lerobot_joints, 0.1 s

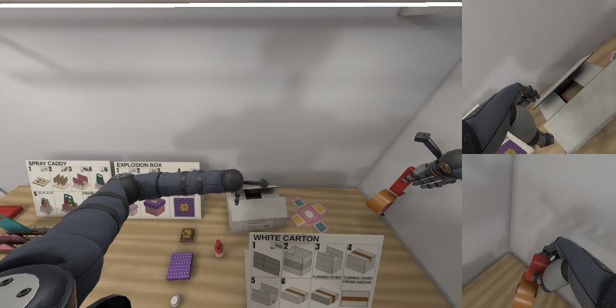R joints 84 58 -88 67 54 -57 85, 697 -518 1130, 30 15 -94, 53 -85 3, 16, tips 11 30 124, 19 60 125, 4 62 126, -12 53 120, -27 55 109. L joints 61 34 -79 108 29 -86 83, 542 108 1015, -1 -1 -100, -98 -18 1, 79, tips 15 0 124, 21 -94 125, 4 -94 125, -12 -95 122, -27 -96 107. Torso joints 846. Base. Camera 135 22 1568, 75 21 -63, 27 -96 0
{"right_j1.pos": 84.2, "right_j2.pos": 58.0, "right_j3.pos": -87.8, "right_j4.pos": 67.1, "right_j5.pos": 53.9, "right_j6.pos": -57.4, "right_j7.pos": 84.9, "right_grip.pos": 17, "right_thumb_x.pos": 10.8, "right_thumb_y.pos": 30.0, "right_thumb_z.pos": 123.9, "right_index_x.pos": 19.1, "right_index_y.pos": 60.0, "right_index_z.pos": 124.9, "right_middle_x.pos": 3.9, "right_middle_y.pos": 61.8, "right_middle_z.pos": 126.0, "right_ring_x.pos": -11.5, "right_ring_y.pos": 53.4, "right_ring_z.pos": 120.0, "right_little_x.pos": -27.5, "right_little_y.pos": 54.8, "right_little_z.pos": 108.8, "left_j1.pos": 61.0, "left_j2.pos": 34.0, "left_j3.pos": -79.3, "left_j4.pos": 108.1, "left_j5.pos": 29.3, "left_j6.pos": -86.3, "left_j7.pos": 82.9, "left_grip.pos": 82, "left_thumb_x.pos": 15.3, "left_thumb_y.pos": 0.1, "left_thumb_z.pos": 124.3, "left_index_x.pos": 20.7, "left_index_y.pos": -93.7, "left_index_z.pos": 125.1, "left_middle_x.pos": 4.0, "left_middle_y.pos": -93.6, "left_middle_z.pos": 125.2, "left_ring_x.pos": -12.5, "left_ring_y.pos": -94.7, "left_ring_z.pos": 121.8, "left_little_x.pos": -27.4, "left_little_y.pos": -95.9, "left_little_z.pos": 106.6, "t1.pos": 845.5, "forward.pos": 0.0, "left.pos": 0.0, "turn_left.pos": 0.0}

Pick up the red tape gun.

{"right_j1.pos": 85.2, "right_j2.pos": 59.0, "right_j3.pos": -87.3, "right_j4.pos": 69.8, "right_j5.pos": 57.6, "right_j6.pos": -57.5, "right_j7.pos": 75.0, "right_grip.pos": 1, "right_thumb_x.pos": 20.5, "right_thumb_y.pos": 66.1, "right_thumb_z.pos": 107.8, "right_index_x.pos": 19.9, "right_index_y.pos": 39.5, "right_index_z.pos": 116.3, "right_middle_x.pos": 4.6, "right_middle_y.pos": 48.1, "right_middle_z.pos": 120.0, "right_ring_x.pos": -11.5, "right_ring_y.pos": 53.7, "right_ring_z.pos": 120.0, "right_little_x.pos": -27.5, "right_little_y.pos": 55.2, "right_little_z.pos": 108.8, "left_j1.pos": 60.9, "left_j2.pos": 34.0, "left_j3.pos": -79.4, "left_j4.pos": 108.0, "left_j5.pos": 29.1, "left_j6.pos": -86.2, "left_j7.pos": 83.0, "left_grip.pos": 82, "left_thumb_x.pos": 15.4, "left_thumb_y.pos": 0.3, "left_thumb_z.pos": 124.3, "left_index_x.pos": 20.7, "left_index_y.pos": -93.6, "left_index_z.pos": 125.7, "left_middle_x.pos": 3.9, "left_middle_y.pos": -93.2, "left_middle_z.pos": 125.2, "left_ring_x.pos": -12.6, "left_ring_y.pos": -95.1, "left_ring_z.pos": 121.8, "left_little_x.pos": -27.5, "left_little_y.pos": -96.6, "left_little_z.pos": 106.7, "t1.pos": 845.7, "forward.pos": 0.0, "left.pos": 0.0, "turn_left.pos": 0.0}
